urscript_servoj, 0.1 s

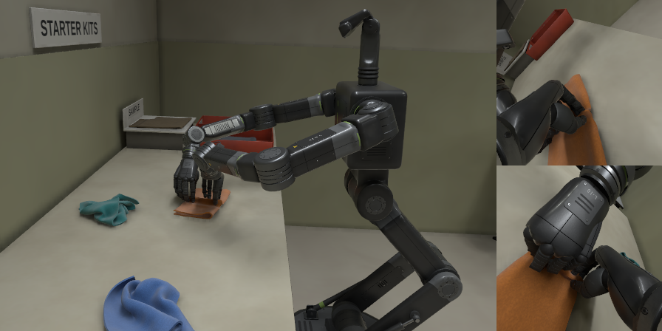R joints 77 12 -85 48 111 -58 -61, 584 -4 24, 0 3 -100, 9 100 2, 5, tips 17 32 125, 24 52 126, 5 53 126, -12 47 121, -28 49 110. L joints 71 24 -81 75 102 -58 -54, 492 3 24, 0 -4 -100, 9 99 -4, 4, tips 12 -32 124, 17 -50 125, 5 -51 126, -13 -49 122, -27 -49 109. Torso joints 282. Base. Camera 375 1477 602, 1 -96 -29, -100 -2 4
servoj([1.3357, 0.2171, -1.4833, 0.8401, 1.9321, -1.0087, -1.0633]) # right
rq_move(240) # right
set_thumb([0.017, 0.032, 0.125]) # right
set_index([0.024, 0.052, 0.126]) # right
set_middle([0.005, 0.053, 0.126]) # right
set_ring([-0.012, 0.047, 0.121]) # right
set_little([-0.028, 0.049, 0.110]) # right
servoj([1.2407, 0.4113, -1.4177, 1.3165, 1.7774, -1.0208, -0.9497]) # left
rq_move(245) # left
set_thumb([0.012, -0.032, 0.124]) # left
set_index([0.017, -0.050, 0.125]) # left
set_middle([0.005, -0.051, 0.126]) # left
set_ring([-0.013, -0.049, 0.122]) # left
set_little([-0.027, -0.049, 0.109]) # left
set_torso([0.282])
set_base([0.000, 0.000, 0.0000])

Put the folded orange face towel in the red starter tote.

servoj([1.3642, 0.2409, -1.4777, 0.8891, 1.9239, -1.0245, -1.0217]) # right
rq_move(255) # right
set_thumb([0.017, 0.056, 0.116]) # right
set_index([0.020, 0.037, 0.120]) # right
set_middle([0.005, 0.046, 0.122]) # right
servoj([1.2669, 0.4246, -1.4069, 1.3509, 1.7797, -1.0424, -0.9128]) # left
rq_move(254) # left
set_thumb([0.017, -0.055, 0.116]) # left
set_index([0.019, -0.036, 0.120]) # left
set_middle([0.004, -0.044, 0.122]) # left
set_ring([-0.013, -0.047, 0.121]) # left
